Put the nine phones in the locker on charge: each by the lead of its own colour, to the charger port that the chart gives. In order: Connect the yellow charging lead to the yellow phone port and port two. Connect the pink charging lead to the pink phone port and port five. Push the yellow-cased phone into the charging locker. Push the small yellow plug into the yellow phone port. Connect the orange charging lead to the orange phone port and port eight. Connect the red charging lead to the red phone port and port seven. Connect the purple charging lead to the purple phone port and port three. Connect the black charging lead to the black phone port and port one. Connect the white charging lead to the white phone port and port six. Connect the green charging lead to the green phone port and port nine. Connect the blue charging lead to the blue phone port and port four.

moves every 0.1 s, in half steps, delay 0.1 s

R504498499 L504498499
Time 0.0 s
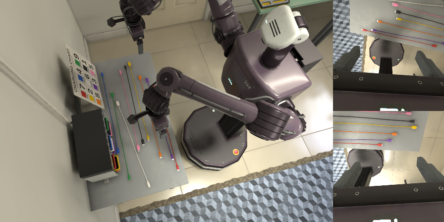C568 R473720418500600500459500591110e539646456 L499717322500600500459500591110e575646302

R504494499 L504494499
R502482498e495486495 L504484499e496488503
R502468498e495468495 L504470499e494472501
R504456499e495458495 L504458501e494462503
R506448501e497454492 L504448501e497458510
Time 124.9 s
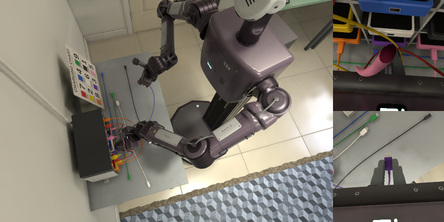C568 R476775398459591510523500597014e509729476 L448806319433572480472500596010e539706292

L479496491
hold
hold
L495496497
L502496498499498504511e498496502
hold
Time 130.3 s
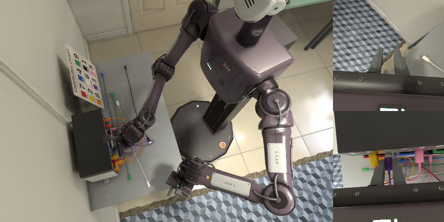C568 R452767304455588487472500596014e506738395 L519788256470581450415500552021e599694256

R478498497
R476498497
R478498497
hold
hold
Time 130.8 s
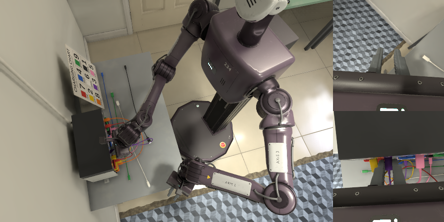C568 R450767304456589488471499596014e506737393 L519787256470581450415500552021e599694256

R493498503
R499498504497500503510
R501498504497500503507
hold
L503496503
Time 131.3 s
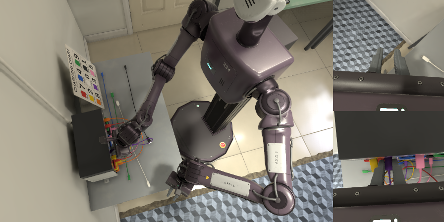C568 R450767304456589487471500596014e506737394 L518788256470581450415500552021e599694256

hold
hold
hold
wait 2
R513484507
R523472507
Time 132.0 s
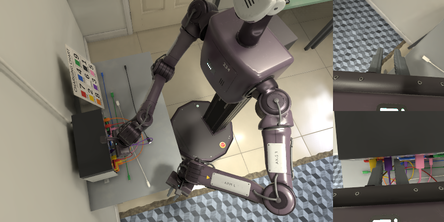C568 R451767304455588486471500596021e505738395 L519788256470581450415500552021e599694256

R524476495
R519486480500498502500
R515496471500496502500
R513504472
R507502485500498502500
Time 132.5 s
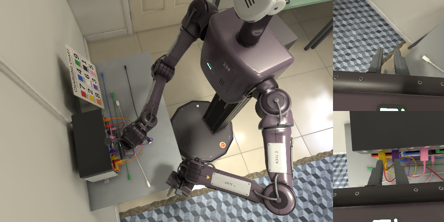C568 R456763300454588485470500595021e505736392 L519788256470581450415500552021e599694256

hold
hold
hold
R492508500
R482518496
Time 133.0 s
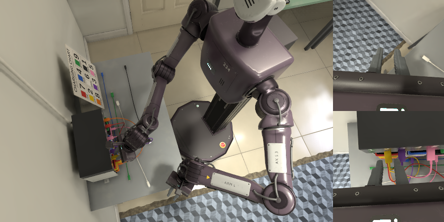C568 R456763298454587485469500595021e506735390 L519788256470581450415500552021e599694256

R484516496500502500500
R492510500
R495504503
R499502504
hold
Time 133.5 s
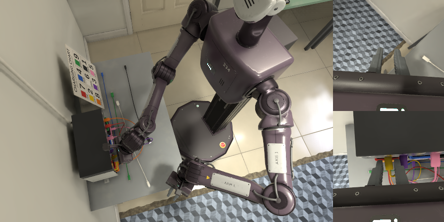C568 R453767297454587486470500595021e506735389 L519788256470581450415500552021e599694256

R502498502
R500498502500500500479
hold
hold
hold
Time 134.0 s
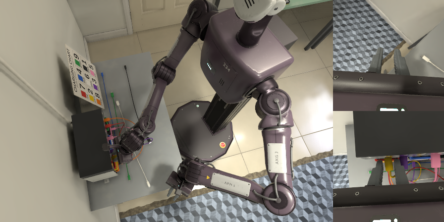C568 R453767296454587486470500595021e506735389 L519788256470581450415500552021e599694256

hold
hold
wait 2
R501498504500502498500
R502498502501504496500
hold
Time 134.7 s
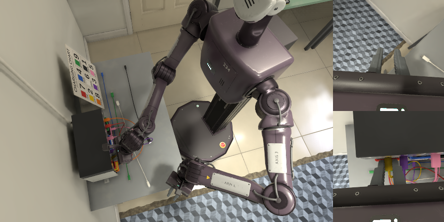C568 R453767296455588487471500596014e506734388 L519788256470581450415500552021e599694256

R500498502
R496498501
R490498500
R486498499
R484498498
